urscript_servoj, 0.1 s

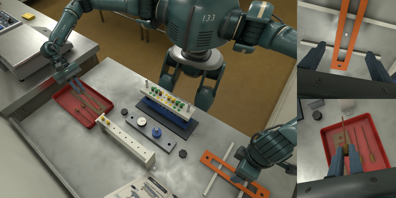R joints 109 76 -122 88 -47 63 -76, 468 -371 126, 17 58 -79, 96 -29 0, 11. L joints 106 59 -117 94 -82 75 -68, 479 340 102, 1 -2 -100, 98 -19 1, 79. Torso joints 364. Base. Camera 741 172 730, -49 -32 -81, -47 88 -6
servoj([1.8961, 1.3225, -2.1245, 1.5358, -0.8269, 1.1039, -1.3303]) # right
rq_move(229) # right
servoj([1.8499, 1.0244, -2.0436, 1.6461, -1.4303, 1.3169, -1.1945]) # left
rq_move(72) # left
set_torso([0.364])
set_base([0.000, 0.000, 0.0000])

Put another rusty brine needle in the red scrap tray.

servoj([1.7765, 1.2918, -2.1574, 1.4028, -0.6148, 1.0582, -1.5704]) # right
rq_move(254) # right
servoj([1.8475, 1.0234, -2.0444, 1.6449, -1.4312, 1.3145, -1.1946]) # left
set_torso([0.365])
